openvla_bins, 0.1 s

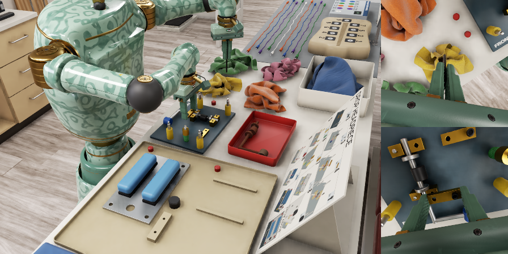R -5 -54 1259, 6 82 57, -50 52 -69, 51. L 136 -269 1345, 5 82 57, -99 13 -11, 4. Base. Camera 737, -6 -82 -57

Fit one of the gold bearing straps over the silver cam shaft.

132 125 135 128 127 128 95 128 128 128 128 128 128 0 128 128 128
